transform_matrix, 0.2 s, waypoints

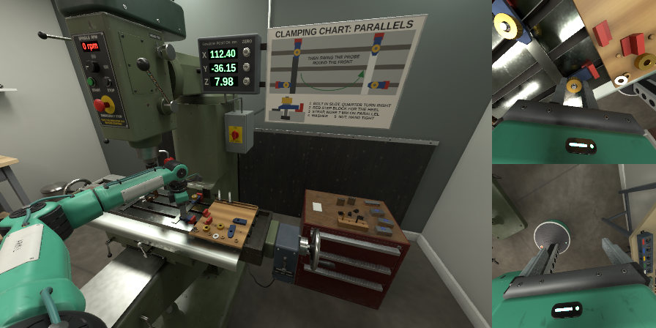R 393 -423 380, 0 0 -100, 0 -100 0, 110. L 521 615 37, 0 0 -100, -49 -87 0, 29. Base. Head 32 24. Camera 132 50 552, 77 48 -41, 53 -85 0
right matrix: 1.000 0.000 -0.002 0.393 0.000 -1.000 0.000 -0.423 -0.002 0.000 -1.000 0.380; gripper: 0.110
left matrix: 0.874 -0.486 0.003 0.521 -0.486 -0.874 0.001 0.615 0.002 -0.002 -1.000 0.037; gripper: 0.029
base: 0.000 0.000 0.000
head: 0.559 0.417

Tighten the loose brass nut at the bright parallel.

right matrix: 1.000 0.001 -0.001 0.392 0.001 -1.000 0.000 -0.423 -0.001 -0.001 -1.000 0.380
left matrix: 0.687 -0.726 0.001 0.521 -0.726 -0.687 0.000 0.614 0.001 -0.001 -1.000 0.037; gripper: 0.000
